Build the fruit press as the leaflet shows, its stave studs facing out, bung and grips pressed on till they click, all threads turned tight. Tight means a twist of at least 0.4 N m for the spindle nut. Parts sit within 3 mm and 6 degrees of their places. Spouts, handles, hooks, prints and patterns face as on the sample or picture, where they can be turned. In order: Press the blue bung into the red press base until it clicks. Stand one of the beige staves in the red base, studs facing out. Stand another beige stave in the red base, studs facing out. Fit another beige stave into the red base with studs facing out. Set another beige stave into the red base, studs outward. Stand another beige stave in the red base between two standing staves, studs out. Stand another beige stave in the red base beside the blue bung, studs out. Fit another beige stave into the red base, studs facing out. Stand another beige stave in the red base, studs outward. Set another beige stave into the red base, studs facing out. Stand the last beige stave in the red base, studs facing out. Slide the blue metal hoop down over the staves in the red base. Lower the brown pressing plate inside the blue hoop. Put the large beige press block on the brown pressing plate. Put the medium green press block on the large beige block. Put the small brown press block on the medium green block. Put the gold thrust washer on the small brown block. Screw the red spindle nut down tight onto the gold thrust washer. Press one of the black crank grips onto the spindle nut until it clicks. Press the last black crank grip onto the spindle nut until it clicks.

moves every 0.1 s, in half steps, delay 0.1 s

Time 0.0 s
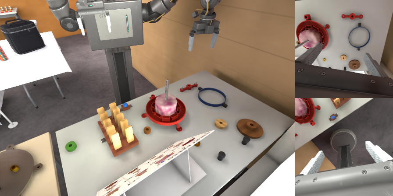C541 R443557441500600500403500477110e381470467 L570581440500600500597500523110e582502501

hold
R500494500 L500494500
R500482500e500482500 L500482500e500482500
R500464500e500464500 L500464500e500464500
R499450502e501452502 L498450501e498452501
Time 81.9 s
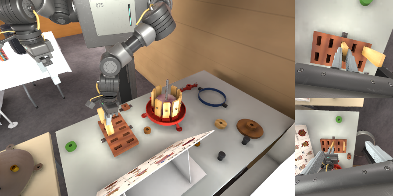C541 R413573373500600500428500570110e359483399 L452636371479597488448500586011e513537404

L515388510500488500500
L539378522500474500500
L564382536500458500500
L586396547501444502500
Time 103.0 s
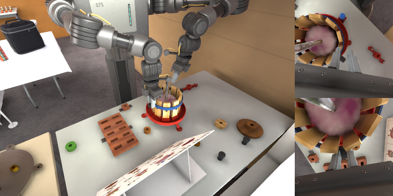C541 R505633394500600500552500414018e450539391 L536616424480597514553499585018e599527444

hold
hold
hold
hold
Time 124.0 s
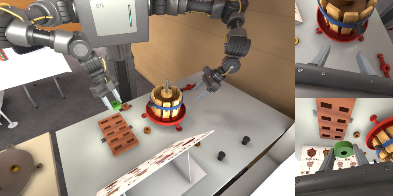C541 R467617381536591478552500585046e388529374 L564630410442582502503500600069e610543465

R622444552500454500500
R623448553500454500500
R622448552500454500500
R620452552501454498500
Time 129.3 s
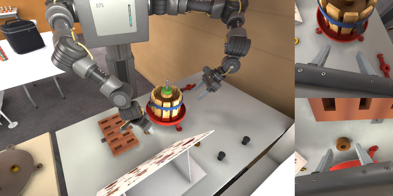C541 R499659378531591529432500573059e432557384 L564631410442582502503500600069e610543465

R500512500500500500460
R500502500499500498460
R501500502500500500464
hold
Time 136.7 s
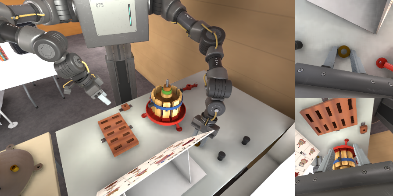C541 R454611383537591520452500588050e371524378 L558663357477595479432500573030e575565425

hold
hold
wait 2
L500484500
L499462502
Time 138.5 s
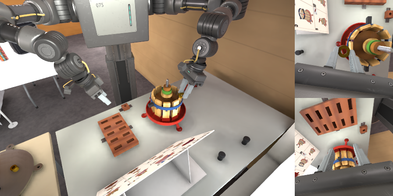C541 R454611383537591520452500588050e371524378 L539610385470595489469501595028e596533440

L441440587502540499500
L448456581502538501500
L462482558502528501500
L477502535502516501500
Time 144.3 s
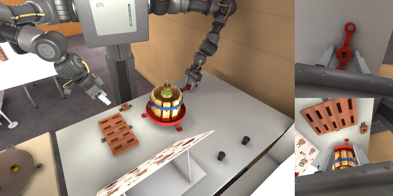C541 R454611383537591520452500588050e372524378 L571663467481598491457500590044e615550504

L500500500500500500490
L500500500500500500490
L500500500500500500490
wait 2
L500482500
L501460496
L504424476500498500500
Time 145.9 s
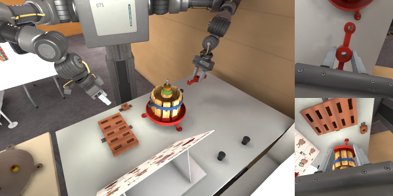C541 R455611383537591520452500588050e372524378 L572626438481598490449499586037e616540494

L438416403500488500500
L420422412500488500500e467456380
L407428424498486501500e458442385
L392436438498486501500e448434388
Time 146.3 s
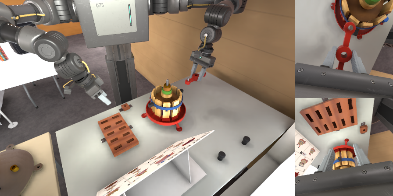C541 R455611383537591520452500588050e372524378 L561610418483598488442499581037e612533471

L383442453500488500500e437428391
L377452467500488500500e427438392
L382464478498490501500e426454404
L410482489499492502500e442478431
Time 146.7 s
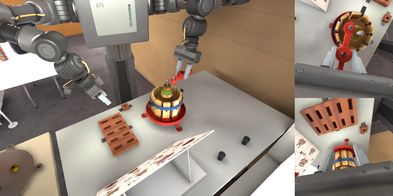C541 R455611383537591520452500588050e371524378 L538599407485598486435500576037e599519447

L443496495e459492455
L473502501501498502500e480498479
hold
hold
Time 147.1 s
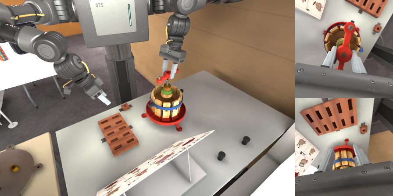C541 R454612383537591520452500588050e372524378 L524598406485598486432500573037e590516436

L500496500
hold
L500502500
L501512502
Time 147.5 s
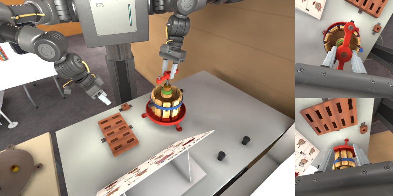C541 R454611383537591520452500588050e372524378 L524598406484598486432500573037e590516436

L501522502
L501528502
L501530502
L500526500
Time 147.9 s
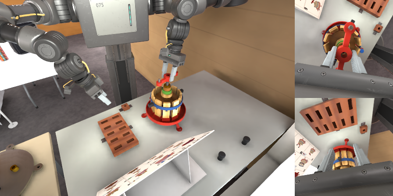C541 R455611383537591520452500588050e372524378 L524602406484598486432500573037e590520436

L500518500
hold
hold
hold
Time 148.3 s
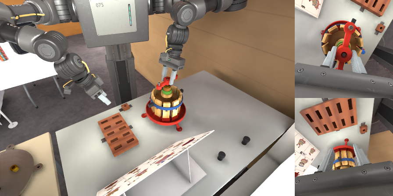C541 R454611383537591520452500588050e372524378 L524606406484598486432500573037e590523435

L501502502500516500500
L499502502500534500500
L499502502500558500500
L499502502500576500500e503500503
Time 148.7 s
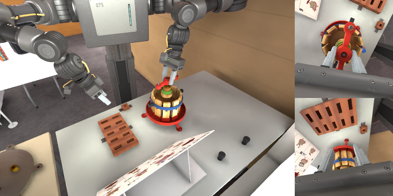C541 R454611383537591520452500588050e372524378 L524606406483598487440500580037e591523435

L499502502500578500500
L499504502500570500512
L499504502500544500500
hold
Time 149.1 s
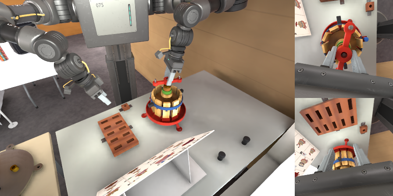C541 R454611383537591520452500588050e372524378 L524606406479598496481500598037e591523435

hold
L500498500
L500484500
L499468498499498498500
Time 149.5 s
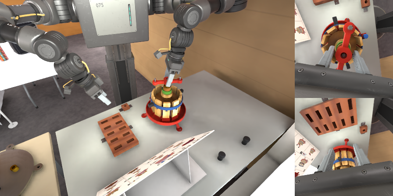C541 R454611383537591520452500588050e372524378 L524607406478598499494500600049e591524435

L495452491500486494500
L489446482503472487500e463440479
L480464472504452478500e430426457
L475484463507438473500e401428442
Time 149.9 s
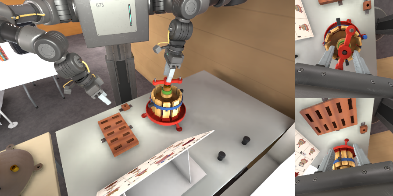C541 R455611383537591520452500588050e372524378 L523598405483598498485500599049e587516434

L476498467508444477500e410444450
L485500477506462484460e437468467
L495500491502480493460e469488484
L502500499501494498460
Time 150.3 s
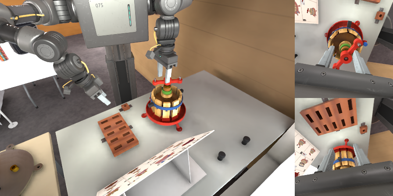C541 R454612383537591520452500588050e371524378 L519597398499600499451500587049e571505424

L502500501500500500460
hold
hold
L498502501
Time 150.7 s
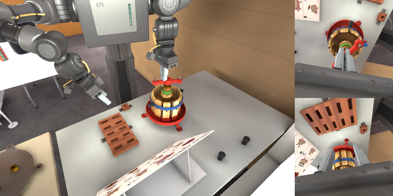C541 R455611383537591520452500588050e372524377 L519597398500600500448500586004e570505423

L501518502
L502534501
L502544501
L498542501
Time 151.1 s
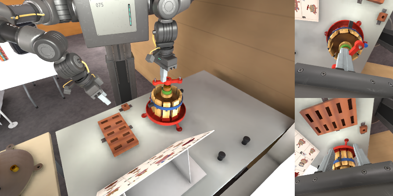C541 R454611383537591520452500588050e372524377 L519600398500600500449500586000e570507422

L491528507
L485510514
L480500526
L481500536
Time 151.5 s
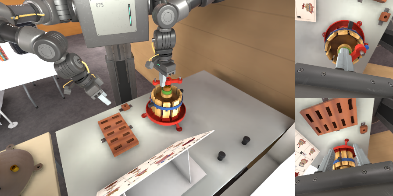C541 R454612383537591520452500588050e372524377 L517606399500600500449500586000e569511420

L492500554
L508500568
L533500566
L556502551e554496539
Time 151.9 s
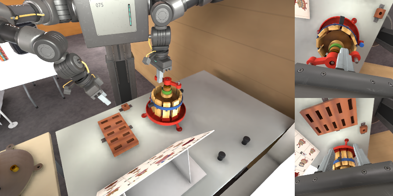C541 R454612383537591520452500588050e372524377 L516606409500600500449500586000e570511421

L573502524
L575502494
L562500462
L544502440
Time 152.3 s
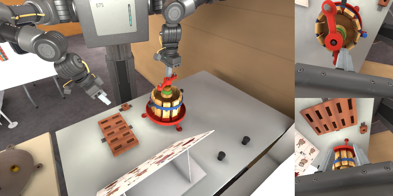C541 R454611383537591520452500588050e371524378 L528606415500600500449500586000e582512430

L513500428
L484500428
L455500442
L436502462
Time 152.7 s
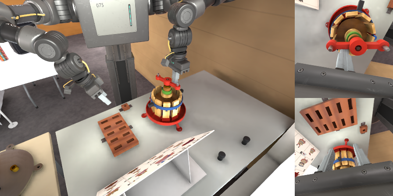C541 R455611383537591520452500588050e371524378 L533606402500600500449500586000e581513429

L425500492e441494460
L429500522e448492469
L447500550
L467500567
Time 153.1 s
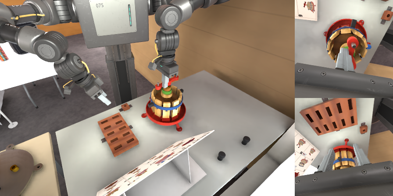C541 R454612383537591520452500588050e372524378 L519607399501600500449500586000e570513421

L500502575
L529502569
L555502549
L570500527
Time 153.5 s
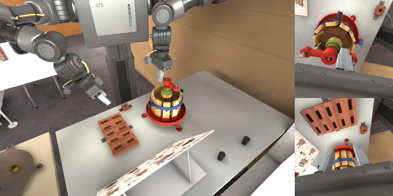C541 R454611383537591520452500588050e371524378 L517607412500600499449501586000e572513422

L575500494
L565502466e545502537
L544502442e519502516
L520502428e492500492
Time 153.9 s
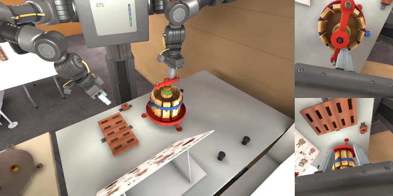C541 R455611384537591520452500588050e371524378 L531607413500600500449500586000e584514431

L486502427
L458500437
L436500462
L425500485
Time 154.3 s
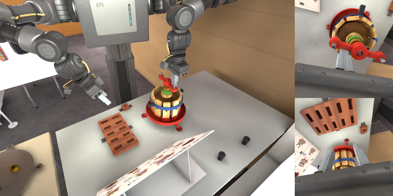C541 R455611383537591520452500588050e372524377 L530608399500600500449500586000e579514427

L429500520
L442500547
L469500567
L496500576
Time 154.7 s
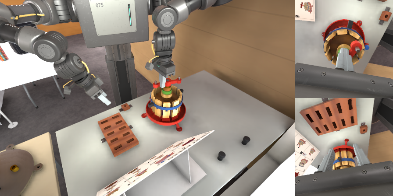C541 R454612383537591520452500588050e372524377 L518608400500600500449500586000e569514420

L527500567e535496523
L552502552e551496536
L570502527e565500547
L575502500e563502549
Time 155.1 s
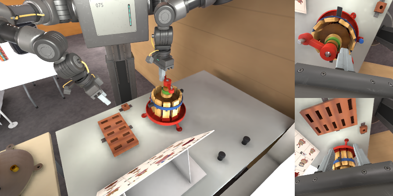C541 R454611383537591520452500588050e371524378 L520608414500600499449501586000e575514424

L573502470
L559500444
L536500420
L506502407
